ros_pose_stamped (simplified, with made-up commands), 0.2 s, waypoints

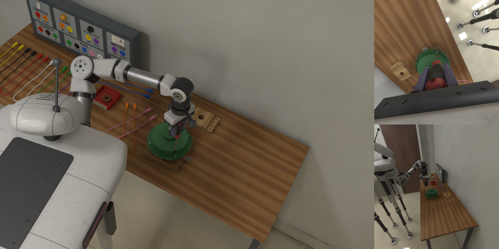R 536 -264 243, 0 0 -100, -88 47 0, 33. Base. Camera -461 -525 1569, 61 14 -78, 32 -94 8
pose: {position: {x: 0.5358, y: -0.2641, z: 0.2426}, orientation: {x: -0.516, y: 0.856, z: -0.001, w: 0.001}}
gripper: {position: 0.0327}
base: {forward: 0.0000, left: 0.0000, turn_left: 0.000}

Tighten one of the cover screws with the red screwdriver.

pose: {position: {x: 0.5361, y: -0.2651, z: 0.2276}, orientation: {x: -0.516, y: 0.857, z: -0.001, w: 0.001}}
gripper: {position: 0.0012}
base: {forward: -0.0001, left: 0.0000, turn_left: 0.000}
